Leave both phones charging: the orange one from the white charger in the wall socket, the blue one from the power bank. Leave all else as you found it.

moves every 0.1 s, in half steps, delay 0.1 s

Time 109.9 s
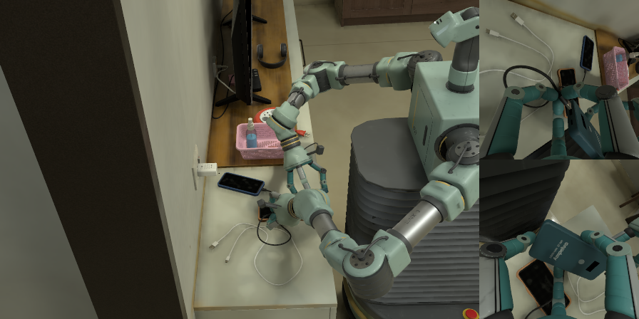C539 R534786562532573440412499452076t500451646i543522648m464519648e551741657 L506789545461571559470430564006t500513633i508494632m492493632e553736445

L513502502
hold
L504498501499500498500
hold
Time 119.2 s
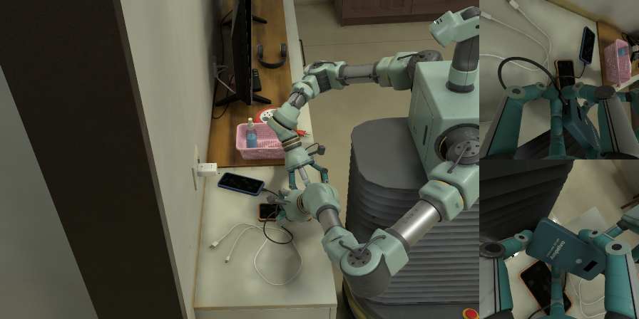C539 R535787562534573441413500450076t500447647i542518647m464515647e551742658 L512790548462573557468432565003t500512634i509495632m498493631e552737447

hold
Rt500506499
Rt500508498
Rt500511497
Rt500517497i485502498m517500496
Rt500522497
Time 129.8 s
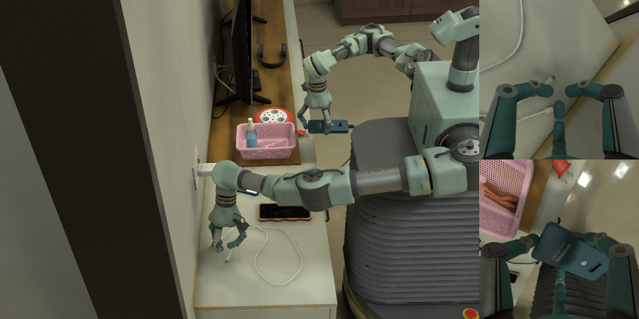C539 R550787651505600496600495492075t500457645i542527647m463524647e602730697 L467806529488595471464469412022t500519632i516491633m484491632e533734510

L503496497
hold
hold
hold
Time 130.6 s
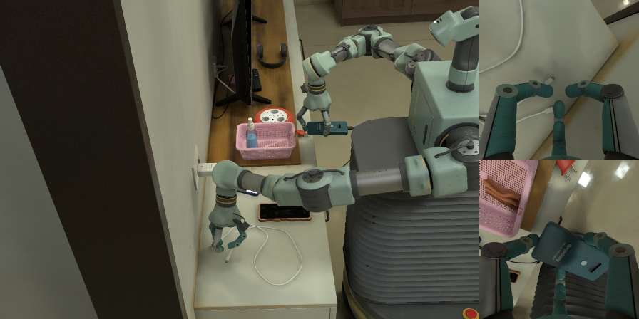C539 R549788647504600495600495493075t500457645i542527647m464524647e599732696 L467806528488595471464469412022t500519632i516491633m484491632e533734509

R449534400502490499500
R443538400502490501500
R433542409503492503500e412566422
R424548420503492503500
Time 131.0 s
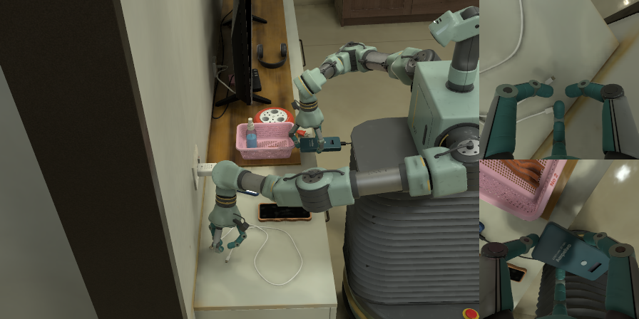C539 R540795631505600496600495498075t500457645i542527647m464524647e583743686 L467806528488595472464469412022t500519632i516491633m484491632e532734509

R417552437504494505500
R417552452504494507500
R430544467504496507500
R447534476504496507500
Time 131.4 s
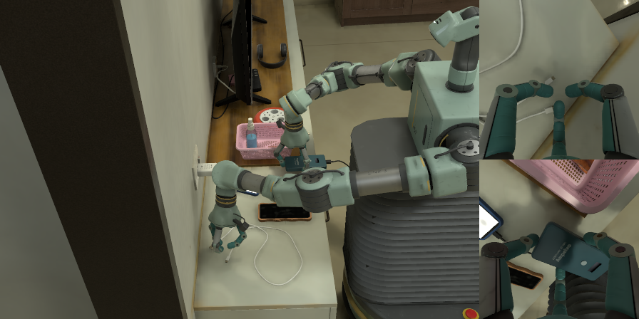C539 R526804619503600499600497502075t500457645i542527647m464524647e570753672 L467806528488595471464469412022t500519632i516491633m484491632e532734509

R469518486
hold
hold
hold
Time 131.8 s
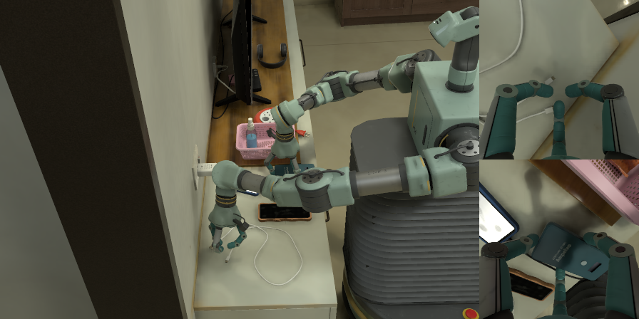C539 R518810616500600500600500504075t500457645i542527647m464524647e567758666 L467806528488595471464469412022t500519632i516491633m484491632e532734509

hold
hold
R499508502497500497500
R497518505496498493500
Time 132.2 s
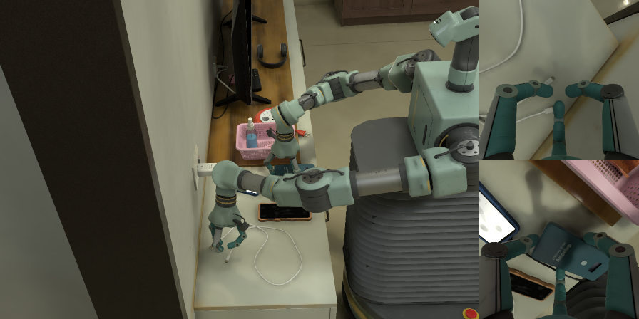C539 R518809616500600500600500504075t500457645i542527647m464524647e567758666 L467806528488595471464469412022t500519632i516491633m484491632e532734509

R497524505496498493500
R499520502
R500516500
R502510499
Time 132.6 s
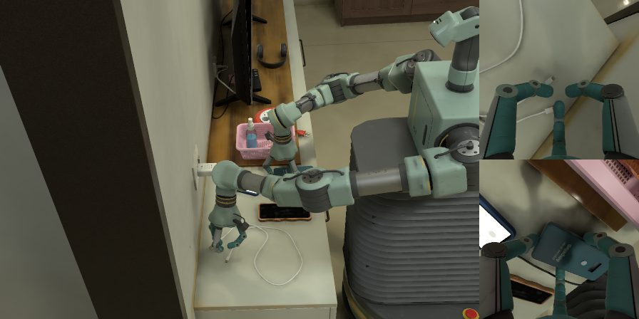C539 R518814617503600498600497505075t500457645i542527647m464524647e568760665 L467806528488595471464469412022t500519632i516491633m484491632e532734509

R502504499
R501500498
hold
hold
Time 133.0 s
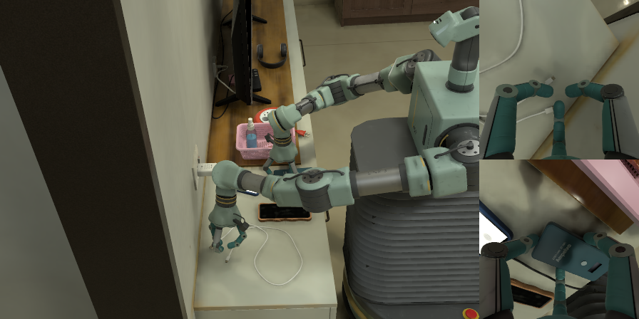C539 R518815617503600498600497505075t500457645i542527647m464524647e568761665 L467806528488595471464469412022t500519632i516491633m484491632e532734509

hold
Rt500493500i504502500m494504500
Rt500488500i507504500m484509499
Rt500484500i510506500m477513498
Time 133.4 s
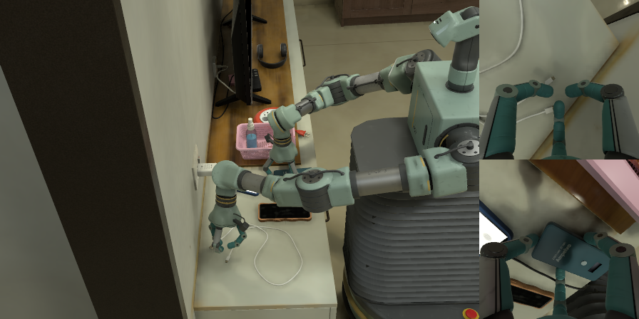C539 R518815617504600498600496505080t500454645i544528647m462525647e568761664 L467806528488595471464469412022t500519632i516491633m484491632e532734509

R502498499t500494500i509506499m486508499
Rt500503500i503502499m501499500
Rt500507500i497498500m509495501
Rt500504501i495496500m508494501
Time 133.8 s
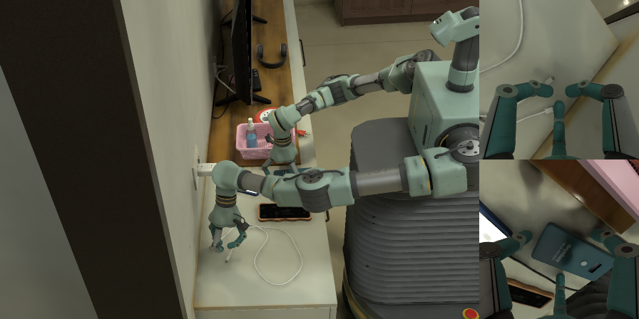C539 R518816617504600498600497505102t500447645i552533646m448533647e568761664 L467806528488595471464469412022t500519632i516491633m484491632e532734509

Rt500502501i495496500
Rt500503501i497497500m502498500
Rt500506500
Rt500508499
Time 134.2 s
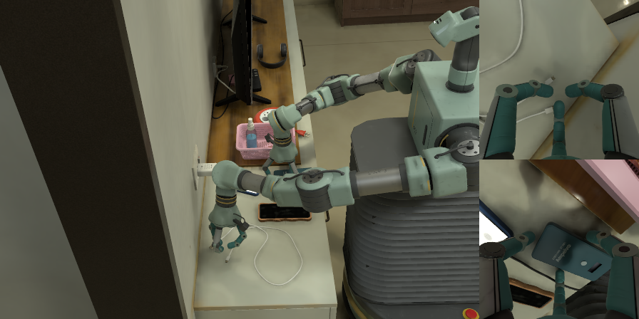C539 R518815617503600498600497505090t500450646i547529646m454529647e568761664 L467806528488595471464469412022t500519632i516491633m484491632e532734509

hold
Rt500502499
Rt500496499
R500496500t500491500i499500501
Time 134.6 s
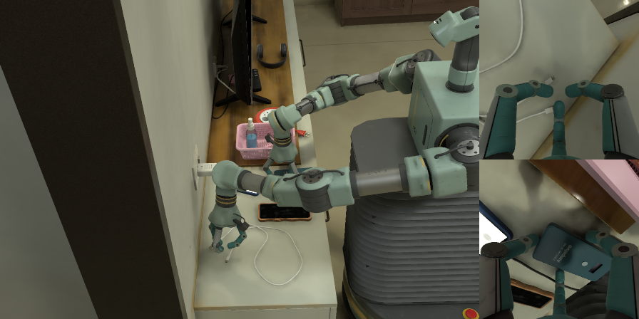C539 R518816617504600498600497505086t500456645i547528646m454528647e568761664 L467806528488595471464469412022t500519632i516491633m484491632e532734509

R500478500t500493501
R501456498t500497501
R496438478500502500500i500499500m500499500
R490436453501504502500t500500501
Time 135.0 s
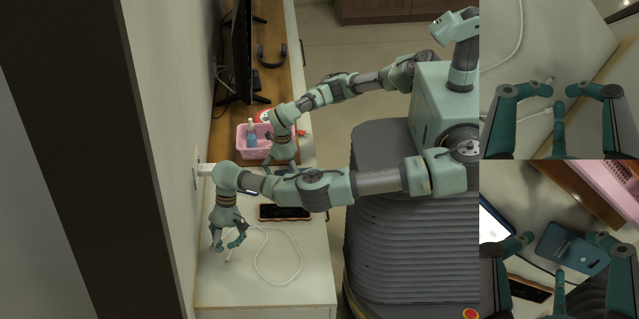C539 R518811617503600498600497505090t500449646i546528647m454528647e567759665 L467806528488595471464469412022t500519632i516491633m484491632e532734509

R483450422501504502500t500499501i501499499m499499500e445482450
R478470400502506501500e440496426
R474486387502506501500
R473492383503506503500
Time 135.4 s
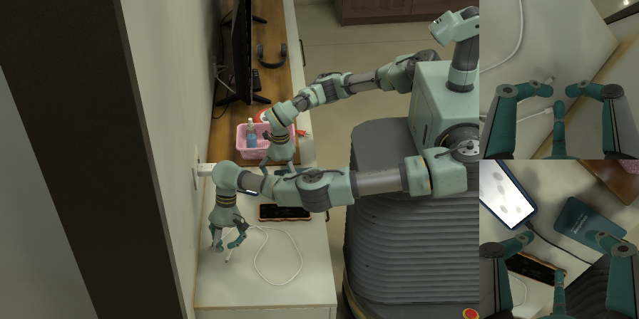C539 R514804603503600499600497502091t500448647i547527647m453527647e559755659 L467806528488595471464469412022t500519632i516491633m484491632e532734509

R474494387501506504500
R477494394501506504500
R480494412501506504500
R483494430
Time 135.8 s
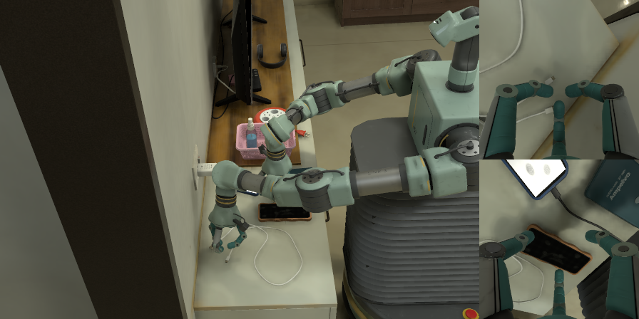C539 R509803584501600500600499498091t500448647i547527646m453527647e549754643 L467806528488595472464469412022t500519632i516491633m484491632e532734509

R491496457501502502500
hold
hold
R502496499 L504496499
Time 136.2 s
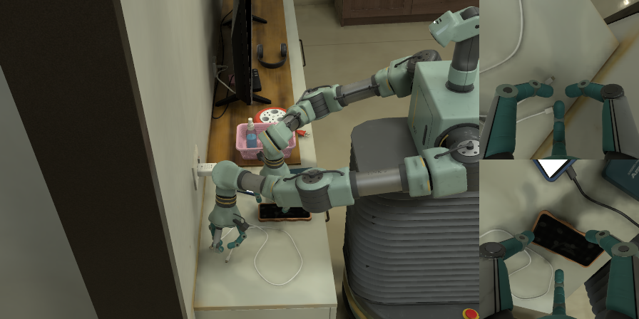C539 R508803576500600500600500497091t500448647i547527646m453527647e546754634 L467806528488595472464469412022t500519632i516491633m484491632e532734509

hold
Rt500492500i507504500m493504499
Rt500487500
hold
Ri502501500
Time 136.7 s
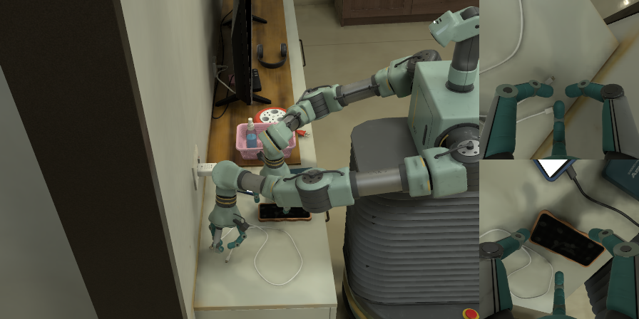C539 R508803576500600500600500497105t500438647i552530647m448530646e546753634 L467806528488595472464469412022t500519632i516491633m484491632e532734509

Rm499500500
hold
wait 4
Lt500520508
Lt500539512
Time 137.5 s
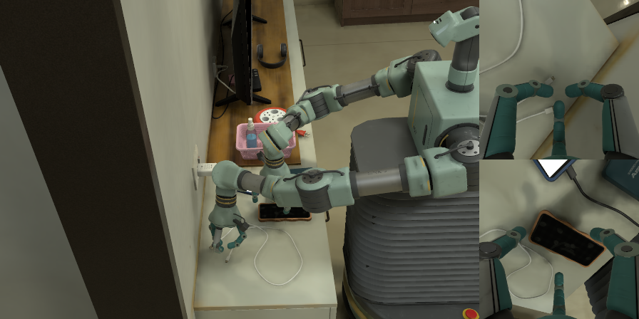C539 R508803576500600500600500497110t500435647i553531647m447531646e546753634 L467806528488595472464469412022t500519632i516491633m484491632e532734509

Lt500536511
Lt500540502
Lt500541492
Lt500538489
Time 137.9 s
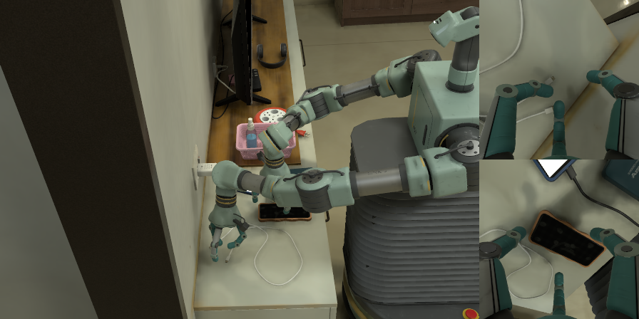C539 R508803576500600500600500497110t500435647i553531647m447531646e546753634 L467806528488595472464469412050t500561645i516491633m484491632e532734509

Lt500529488
Lt500521489
Lt500514491
hold
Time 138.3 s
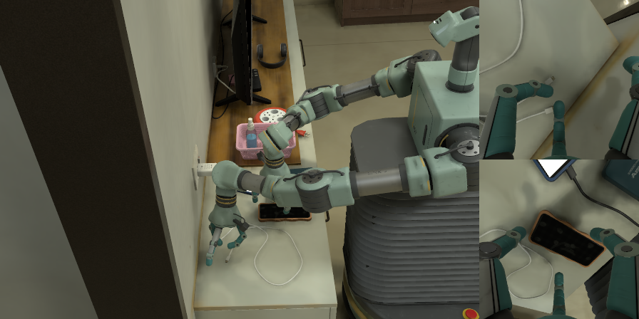C539 R508803576500600500600500497110t500435647i553531647m447531646e546753634 L467806528488595472464469412078t500604632i516491633m484491632e532734509

hold
R502502499e503512495 L504500499e501508510
R502514499e503524495 L504512499e501518510
R502528499e501538496 L504528499e501532510
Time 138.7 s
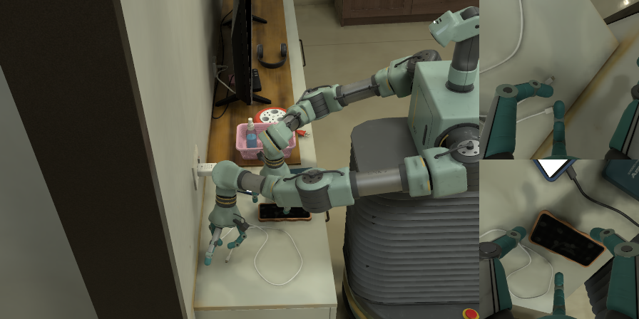C539 R508803576500600500600500497110t500435647i553531647m447531646e546754634 L467806528488595472464469412083t500611626i516491633m484491632e532734509

R500534500e499540496 L504534499e501540510
R500526500e499532498 L502524499e500532508
hold
hold
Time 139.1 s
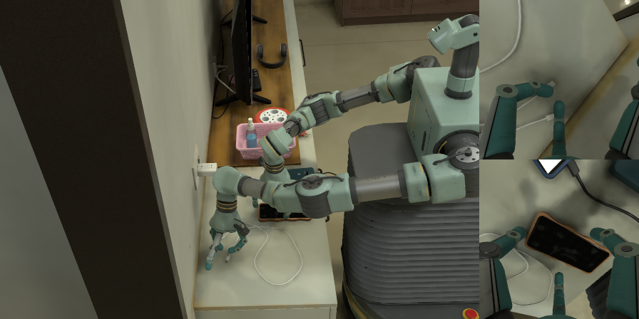C539 R508809576500600500600500497110t500435647i553531647m447531646e546760634 L467812528488595471464469412083t500611626i516491633m484491632e533739509

hold
L504498499
R502498499
hold
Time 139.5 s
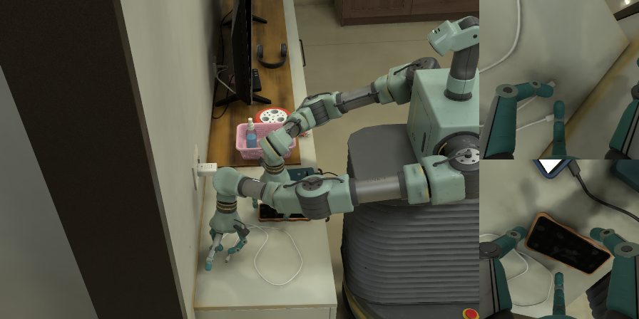C539 R508809576500600500600500497110t500435647i553531647m447531646e546760634 L467812528488595472464469412083t500611626i516491633m484491632e532740509

R499502498 L506504498500498500500
R492514494500502500500 L513516496500496500500
R491522492 L517526495500496500500e501512502
R496526495 L513526496500496500500
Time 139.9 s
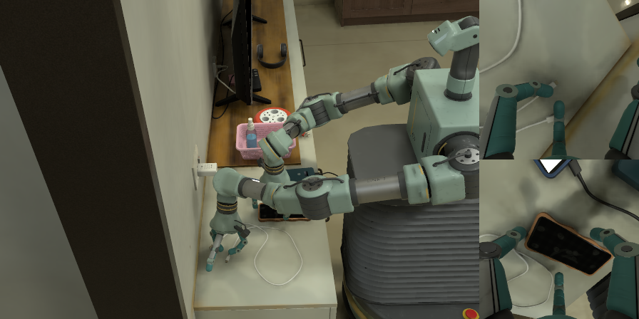C539 R507810576500600500600500497110t500435647i553531647m447531646e546761633 L467813528488595471465469412083t500611626i516491633m484491632e533740509

R503522497 L508520498
R508518500 L504514501
R506510500 L504510499
R506504500
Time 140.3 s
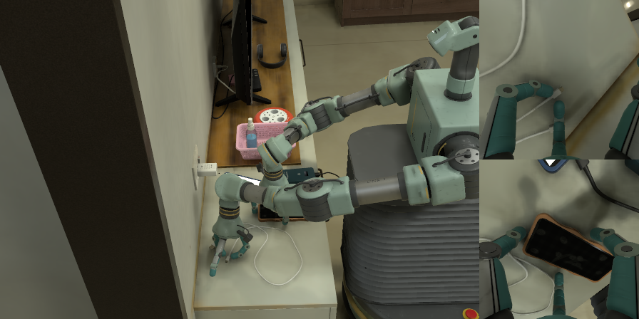C539 R507815575500600500600500496110t500435647i553531647m447531646e547764632 L469818528489595471467469411083t500611626i516491633m484491632e533742509

L504500499
hold
hold
hold
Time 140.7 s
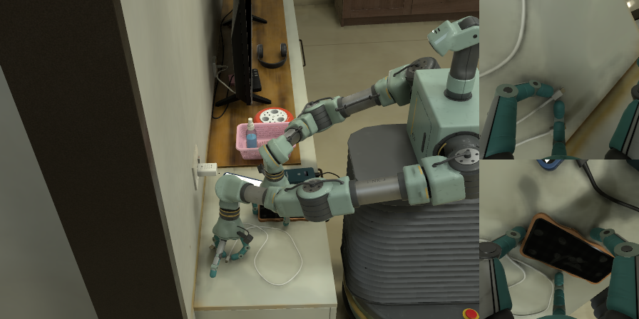C539 R507816575500600500600500496110t500435647i553531647m447531646e548765632 L469819528489595471467469411083t500611626i516491632m484491632e533743510

L503500497
Rt500499500
Rt500497500 L501502498
Rt500499500
Rt500501500
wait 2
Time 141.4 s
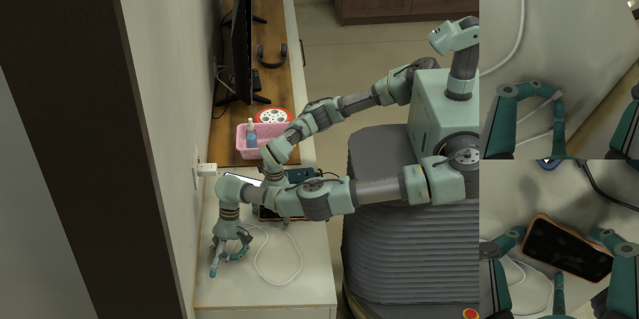C539 R507816576500600500600500496111t500434647i553531647m447531646e548765632 L468819528489595471467469411082t500611626i516492632m484491632e533743510

Lt500466521i496501501m503502501
hold
Li496502501m503502501
Lt500483503i496502500m504502500
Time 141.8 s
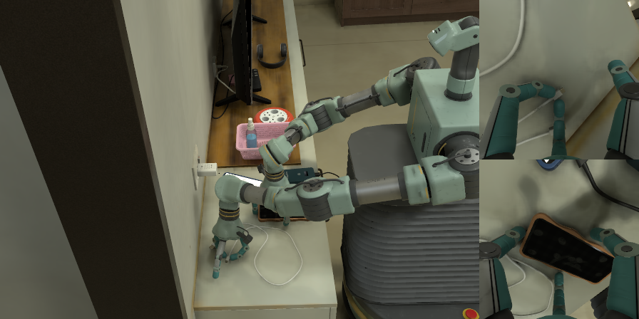C539 R507816575500600500600500496110t500434647i553531647m447531646e548765632 L468819528489595471467469411059t500582645i513493632m487493632e533743510

Lt500488500i496502500m504502500
Li500499500m500499500
Lt500496500m499499500
Lt500499500
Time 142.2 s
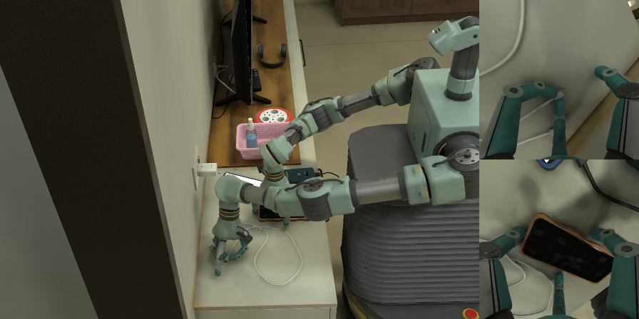C539 R507816575500600500600500496110t500434647i553531647m447531646e548765632 L468819528489595471467469411047t500568646i511495632m488494632e533743510

Lt500501500
Lt500502500
Lt500505501i499500500m501500500
Lt500499502i496502498m504502498
Lt500493502i493503495m507503495
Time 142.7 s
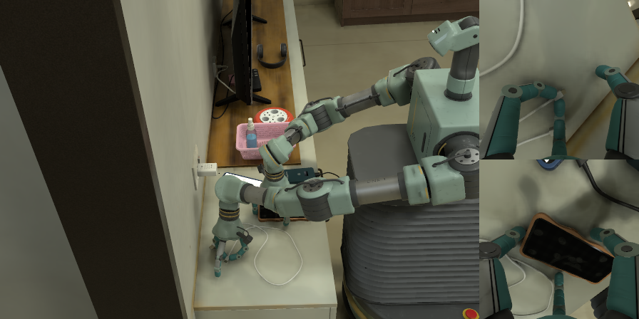C539 R507816575500600500600500496110t500434647i553531647m447531646e548765632 L468819528489595471467469411049t500571647i511494632m488494632e533743510

Lt500490502i491504495m508504495
Li492503495
L504496499
hold
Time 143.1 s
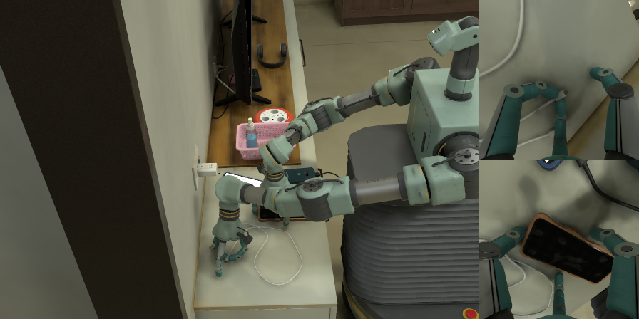C539 R507816575500600500600500496110t500434647i553531647m447531646e548765632 L468819528489595471467469411040t500562649i511497631m489497630e533743510

hold
hold
hold
hold
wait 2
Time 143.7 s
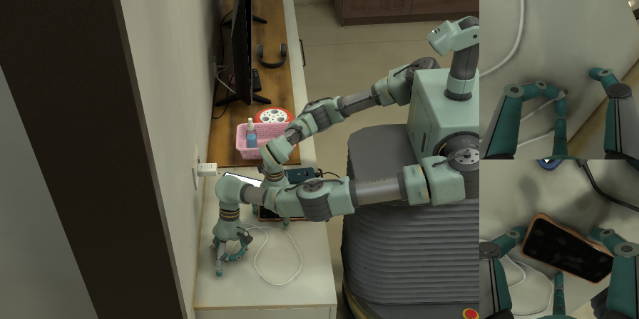C539 R507816575500600500600500496110t500434647i553531647m447531646e548765632 L468819528489595471467469411040t500561649i511497631m489497630e533743510

hold
hold
hold
hold
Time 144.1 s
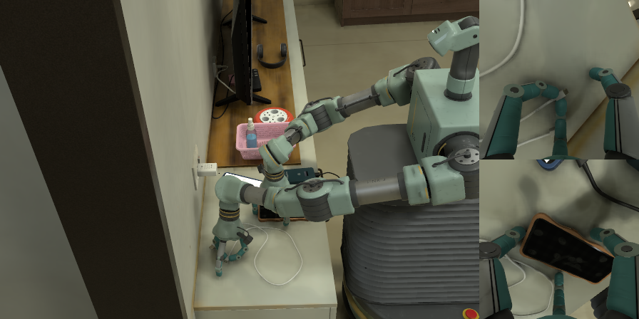C539 R507816575500600500600500496110t500434647i553531647m447531646e548765632 L468819528489595471467469411040t500561649i511497631m489497630e533743510

hold
hold
hold
hold
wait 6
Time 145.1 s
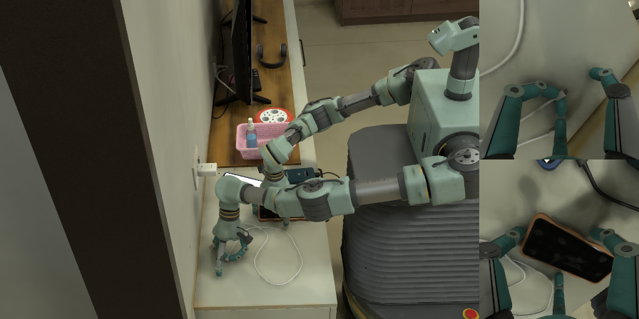C539 R507816575500600500600500496110t500434647i553531647m447531646e548765632 L468819528489595471467469411040t500561649i511497631m489497630e533743510

hold
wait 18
Lt500503500
Lt500514498i494501497m504500499
hold
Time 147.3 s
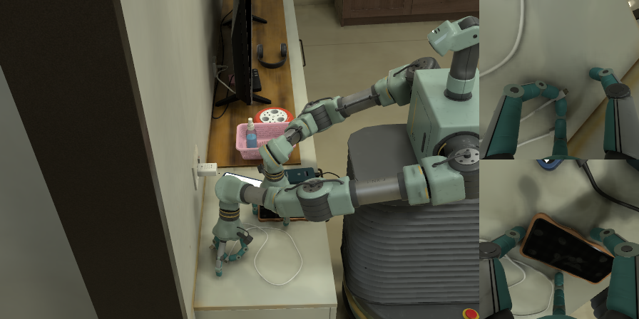C539 R507816575500600500600500496110t500434647i553531647m447531646e548765632 L468819528489595471467469411040t500562649i511497631m489497630e533743510

Lt500514497m504500498
Lt500514496
Lt500514495
Lt500513494m503500498
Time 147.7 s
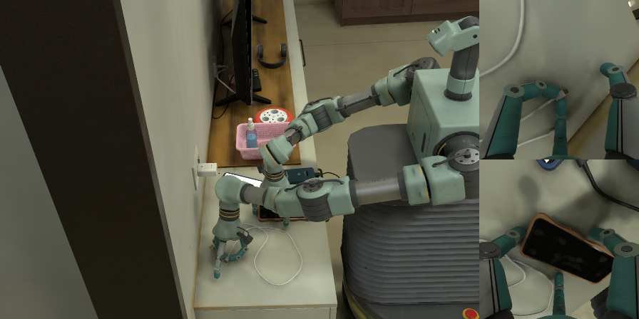C539 R507816575500600500600500496110t500434647i553531647m447531646e548765632 L468819528489595471467469411052t500580646i511497632m489497630e533743510

Lt500511494
Lt500510494
hold
hold
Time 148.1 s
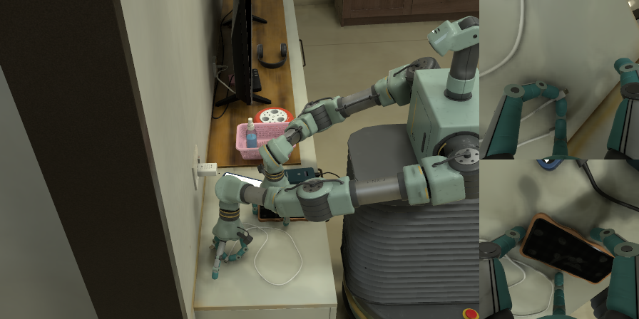C539 R507816575500600500600500496110t500434647i553531647m447531646e548765632 L468819528489595471467469411063t500595639i511497632m489497630e533743510

Ri484491500m516491500
hold
Ri484491500m515492500
Rt500501500i479488497m519490499
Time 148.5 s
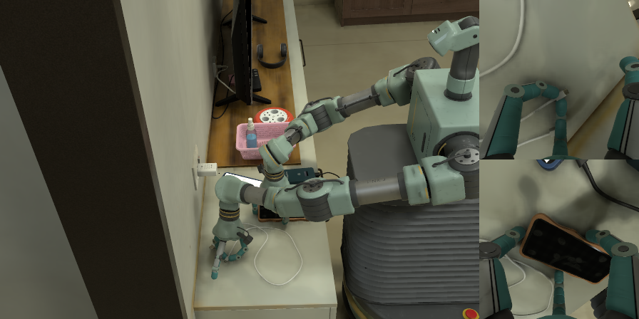C539 R507816575500600500600500496099t500434647i547527647m454526647e548765632 L468819528489595471467469411065t500599637i511497632m489497630e533743510

R500498500t500503500i476488496m522490498
Rt500505500
Rt500505501i477492497m522493497
Rt500504502i477493497
